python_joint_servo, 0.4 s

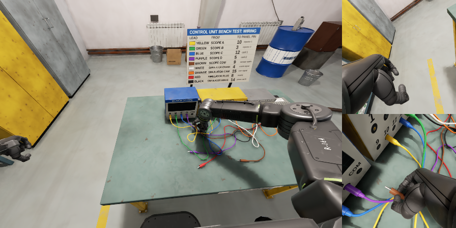R joints 81 41 -106 88 73 -63 152, 565 -189 35, 22 56 -80, 0 -82 -57, 0, tips 15 29 90, 16 46 92, 6 37 52, -9 35 47, -18 35 42. L joints 36 115 -57 125 59 -41 70, 380 490 187, 3 -4 -100, -87 -50 0, 14, tips 14 -21 91, 14 -58 91, 5 -36 62, -9 -34 56, -18 -33 50. Torso joints 732. Base. Head -5 46. Camera 133 -6 603, 69 -6 -72, -9 -100 0
right.servo_j([1.412, 0.720, -1.859, 1.541, 1.266, -1.100, 2.646])
right.gripper.move(0.000)
right.move_thumb(0.015, 0.029, 0.090)
right.move_index(0.016, 0.046, 0.092)
right.move_middle(0.006, 0.037, 0.052)
right.move_ring(-0.009, 0.035, 0.047)
right.move_little(-0.018, 0.035, 0.042)
left.servo_j([0.628, 2.005, -0.995, 2.182, 1.033, -0.707, 1.221])
left.gripper.move(0.014)
left.move_thumb(0.014, -0.021, 0.091)
left.move_index(0.014, -0.058, 0.091)
left.move_middle(0.005, -0.036, 0.062)
left.move_ring(-0.009, -0.034, 0.056)
left.move_little(-0.018, -0.033, 0.050)
torso.move(0.732)
base.move(0.000, 0.000, 0.000)
head.move(-0.088, 0.804)

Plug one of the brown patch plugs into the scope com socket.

right.servo_j([1.396, 0.628, -1.823, 1.342, 1.351, -1.115, 2.524])
right.move_thumb(0.018, 0.050, 0.075)
right.move_index(0.021, 0.025, 0.075)
left.move_ring(-0.009, -0.033, 0.056)
head.move(-0.085, 0.804)
